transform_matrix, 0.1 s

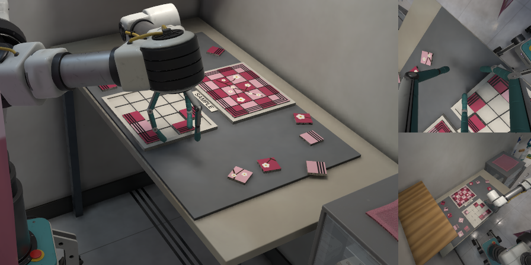R 494 -159 65, 13 -27 -95, -39 87 -30, 89, tips 0 -51 199, 44 26 199, -44 25 200. Base. Camera 87 -1282 922, 30 76 -58, 94 -33 6
matrix: -0.910 -0.394 0.130 0.494 -0.414 0.869 -0.271 -0.159 -0.006 -0.300 -0.954 0.065; gripper: 0.089; thumb: 0.000 -0.051 0.199; index: 0.044 0.026 0.199; middle: -0.044 0.025 0.200
base: 0.000 0.000 0.000

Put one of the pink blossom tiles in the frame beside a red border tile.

matrix: -0.857 -0.485 0.173 0.536 -0.515 0.809 -0.284 -0.215 -0.002 -0.333 -0.943 0.065; thumb: 0.000 -0.050 0.200; index: 0.044 0.025 0.199; middle: -0.043 0.025 0.200
